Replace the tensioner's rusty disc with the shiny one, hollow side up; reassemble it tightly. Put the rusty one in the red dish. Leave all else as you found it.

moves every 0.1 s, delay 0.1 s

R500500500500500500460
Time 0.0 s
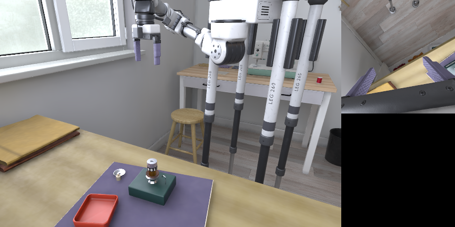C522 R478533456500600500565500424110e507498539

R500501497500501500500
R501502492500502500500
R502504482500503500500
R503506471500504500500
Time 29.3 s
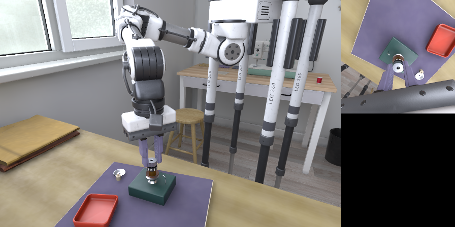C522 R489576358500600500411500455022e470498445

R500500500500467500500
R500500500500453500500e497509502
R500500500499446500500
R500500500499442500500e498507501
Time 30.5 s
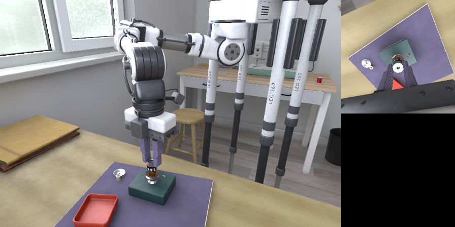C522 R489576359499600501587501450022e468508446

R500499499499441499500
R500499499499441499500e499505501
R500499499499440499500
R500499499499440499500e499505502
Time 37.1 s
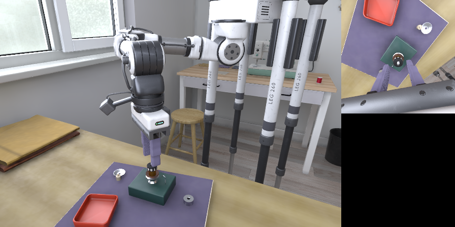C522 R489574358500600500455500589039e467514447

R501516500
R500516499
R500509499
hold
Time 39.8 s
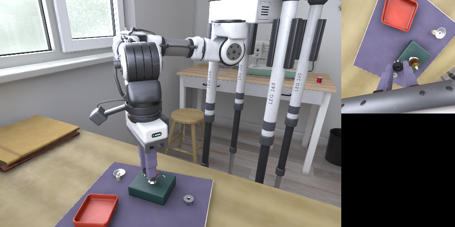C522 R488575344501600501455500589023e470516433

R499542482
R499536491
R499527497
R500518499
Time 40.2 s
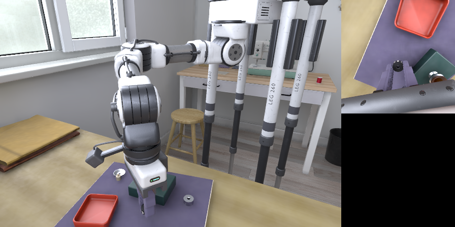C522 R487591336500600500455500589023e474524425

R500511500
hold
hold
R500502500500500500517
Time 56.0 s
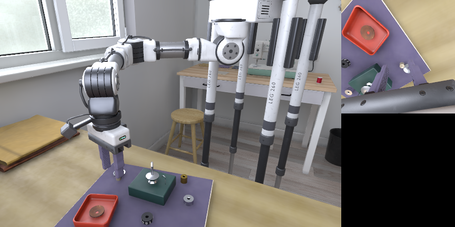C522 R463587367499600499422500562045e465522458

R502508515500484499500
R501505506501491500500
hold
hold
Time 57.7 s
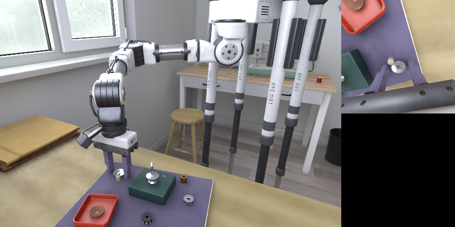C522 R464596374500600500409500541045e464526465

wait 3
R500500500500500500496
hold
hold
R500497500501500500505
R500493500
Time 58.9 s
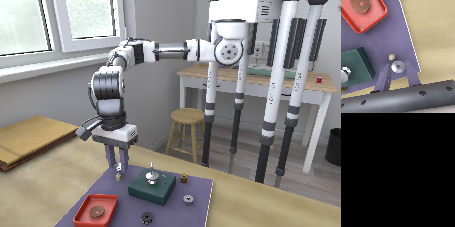C522 R464590374500600500409500542031e464524465

R516461490500516500500e501477490
R527462483501521500500e502478482
R537469476501523499500e503481472
R541481474500524500500e504488470
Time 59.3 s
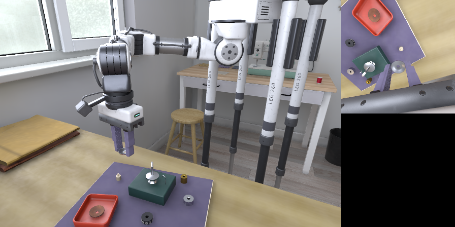C522 R472575369500600500422500563031e465515461

R538491475500524500500e505492470
R532498480500523500500e505495474
R522504486500519499500
R512506492500514500500
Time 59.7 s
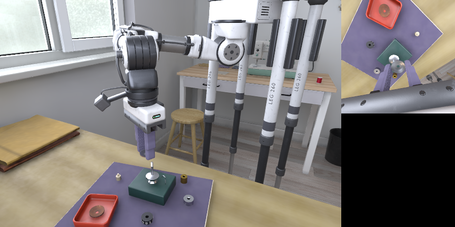C522 R486572360500600500447500585031e466511450

R505505497500508500500
hold
hold
hold
R499503500
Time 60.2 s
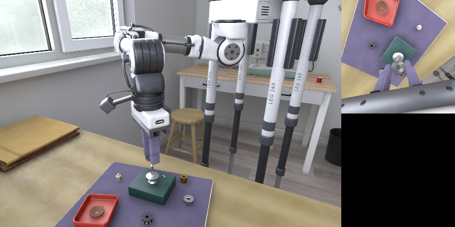C522 R489573358500600500455500589031e467512447

R499506500
R500508500
R500507500
hold
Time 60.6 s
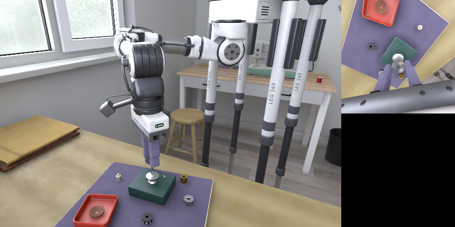C522 R489575358500600500455500589031e467513447

hold
R500500500
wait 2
R500503500
R500506500
R500510500
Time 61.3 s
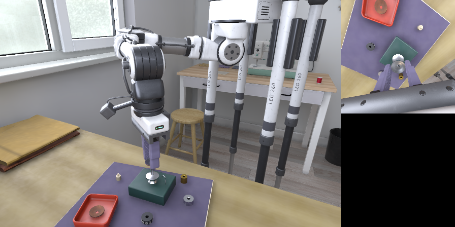C522 R488576358500600500455500589031e467514447

R500512500
R500514500
R500519500e500507498
R500520500e500507498
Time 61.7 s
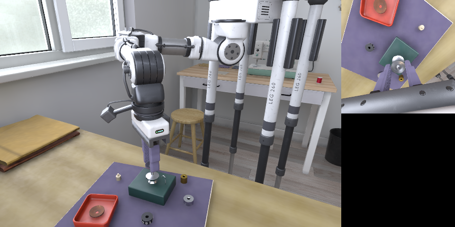C522 R488579358500600499455501589031e466516447

R500509499e500503499
R500503500e500500500
hold
hold
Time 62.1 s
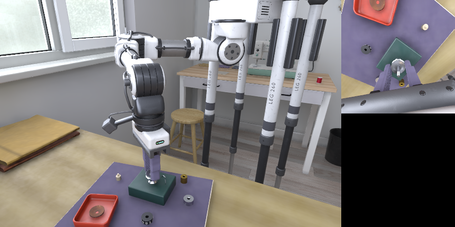C522 R488585358500600500455500589031e466518446

hold
R500501500500501500514
hold
R500501500500500500500
hold
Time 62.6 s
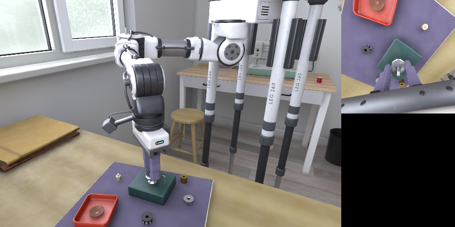C522 R488585358500600500456500590031e466517446

hold
hold
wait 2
R500493500
R500485500
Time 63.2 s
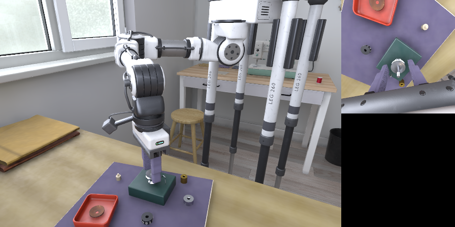C522 R488585358500600500455500589045e466518446

R500476500
R502472501500500500489
R509476504
R520486508e501490501
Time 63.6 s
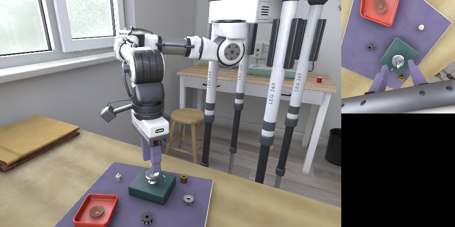C522 R489576358500600500455500590045e467514447

R533500513e500493503
R542513517
R539527516
R528534511
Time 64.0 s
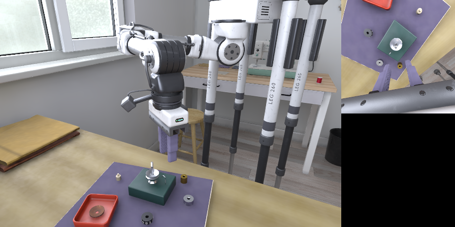C522 R501575363500600499455500590034e467512448

R515530506
R506521502e500507498
R501510500e500503499
R500503500e500499500
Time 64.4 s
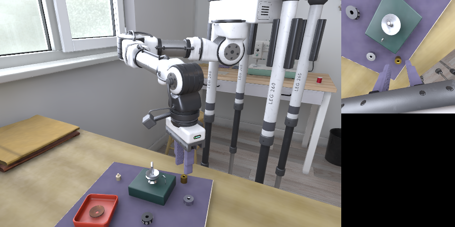C522 R509587366500600500455500589034e466518447

hold
hold
R500503500
R500508500
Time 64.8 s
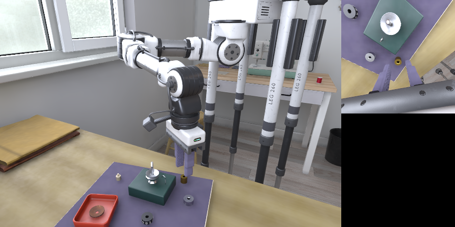C522 R509587366500600500455500589034e466517446

R500513499
R500515499
R500513500
R499509500
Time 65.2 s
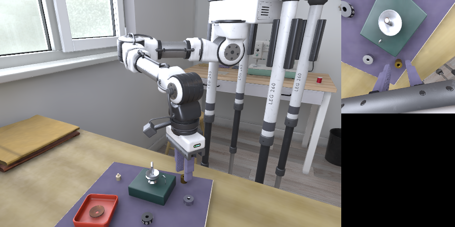C522 R509592366500600500455500589034e466520446

R500504500
hold
R500500500
R500500500500500500479
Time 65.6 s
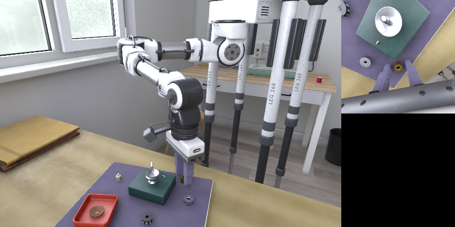C522 R508594366500600500455500589034e466521446

hold
R500500500
hold
hold
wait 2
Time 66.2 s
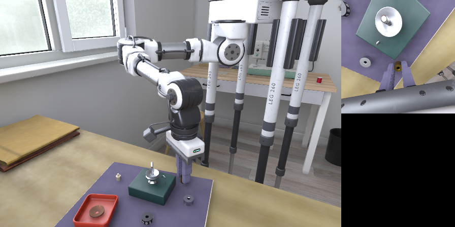C522 R508594366500600500455500589017e466521446

R500500500500500500496
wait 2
R500498500
R500494500
R499484500
R498475499
R492464497e500479504
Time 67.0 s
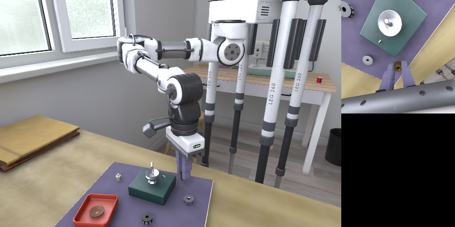C522 R508590366500600500455500589017e466520446

R486457495
R475457491
R468465487
R464478486e501492500
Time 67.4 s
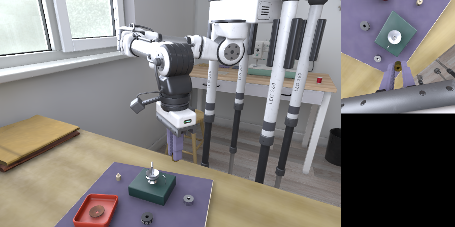C522 R501574363500600500455500590017e467512448

R467491487e501496498
R476501491e501500496
R487506495
R495505498
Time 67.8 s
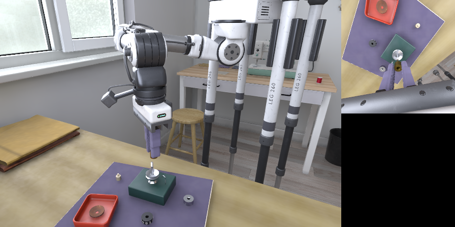C522 R489570359500600500456500590017e467510447

hold
hold
hold
R500503499
R500505499
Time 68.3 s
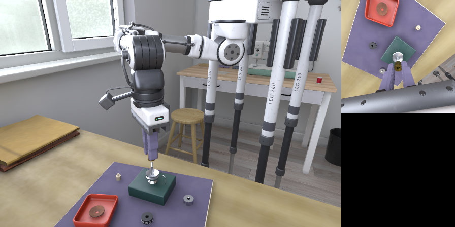C522 R488571358500600500455500590017e467511447

R501507500
R501506500
R500506500
R500507500
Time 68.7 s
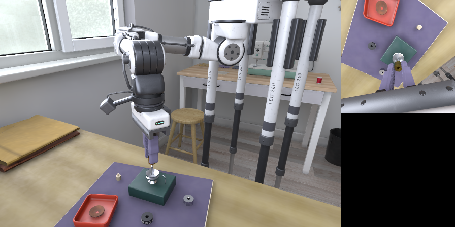C522 R489574358500600500455500590017e467513447

R500510500
R500512500
R500514500
R500514500e500505498
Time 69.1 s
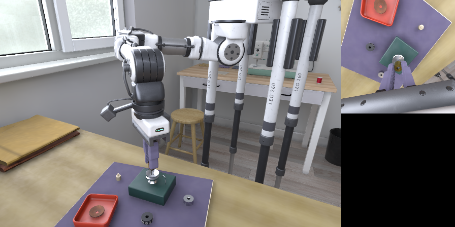C522 R489578358500600500455500590017e467515447

R500511500e500502499
R500508500
hold
hold
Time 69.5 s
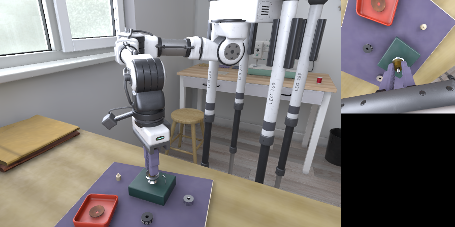C522 R489582358500600500455500589017e466516447

hold
R500501500500500500517
hold
hold
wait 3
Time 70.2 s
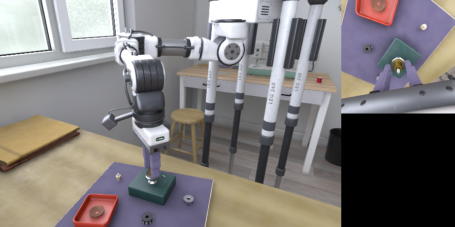C522 R489583358500600500455500589034e466517447

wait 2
R500495500
R500489500
R500482500
R500478499500500500506
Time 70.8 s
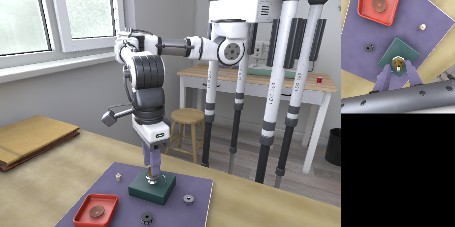C522 R489580358500600500455500590034e466516447

R499480493
R499487484
R498497471e508496473
R497505462
